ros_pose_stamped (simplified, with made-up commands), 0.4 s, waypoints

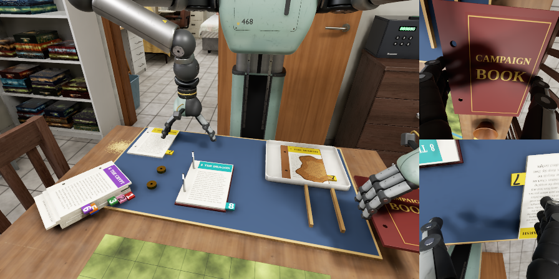R 309 -223 57, 2 -1 -100, -5 -100 1, 126, tips 0 -86 139, 23 84 141, 0 84 141, -23 84 141. L 615 293 120, 0 -4 -100, 4 100 -4, 126, tips 0 79 143, 23 -72 146, 0 -71 146, -23 -71 146. Base. Camera 1013 -24 506, -83 -15 -54, -17 99 -1
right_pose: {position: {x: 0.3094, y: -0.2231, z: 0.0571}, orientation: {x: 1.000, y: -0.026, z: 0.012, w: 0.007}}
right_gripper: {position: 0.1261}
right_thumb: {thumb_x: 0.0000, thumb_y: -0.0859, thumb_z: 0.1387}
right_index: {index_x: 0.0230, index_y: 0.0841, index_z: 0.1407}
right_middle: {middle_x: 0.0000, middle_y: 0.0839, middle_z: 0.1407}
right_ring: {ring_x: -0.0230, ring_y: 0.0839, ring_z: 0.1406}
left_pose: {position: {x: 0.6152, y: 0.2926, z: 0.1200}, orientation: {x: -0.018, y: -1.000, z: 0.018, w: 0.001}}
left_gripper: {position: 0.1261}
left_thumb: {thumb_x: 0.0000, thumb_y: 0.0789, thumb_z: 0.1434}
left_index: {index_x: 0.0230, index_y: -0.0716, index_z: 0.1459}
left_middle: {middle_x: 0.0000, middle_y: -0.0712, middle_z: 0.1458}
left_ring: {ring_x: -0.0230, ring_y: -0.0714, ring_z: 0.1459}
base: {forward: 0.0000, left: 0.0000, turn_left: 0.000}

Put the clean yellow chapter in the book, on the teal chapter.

right_pose: {position: {x: 0.2956, y: -0.3538, z: 0.0520}, orientation: {x: 1.000, y: -0.027, z: 0.012, w: 0.009}}
right_thumb: {thumb_x: 0.0000, thumb_y: -0.0858, thumb_z: 0.1388}
right_middle: {middle_x: 0.0000, middle_y: 0.0831, middle_z: 0.1413}
right_ring: {ring_x: -0.0230, ring_y: 0.0831, ring_z: 0.1412}
left_pose: {position: {x: 0.6151, y: 0.2923, z: 0.1205}, orientation: {x: -0.018, y: -1.000, z: 0.018, w: 0.001}}
left_gripper: {position: 0.1174}
left_thumb: {thumb_x: 0.0000, thumb_y: 0.0593, thumb_z: 0.1504}
left_index: {index_x: 0.0230, index_y: -0.0636, index_z: 0.1479}
left_middle: {middle_x: 0.0000, middle_y: -0.0602, middle_z: 0.1488}
left_ring: {ring_x: -0.0230, ring_y: -0.0619, ring_z: 0.1487}
base: {forward: -0.0001, left: 0.0001, turn_left: 0.000}
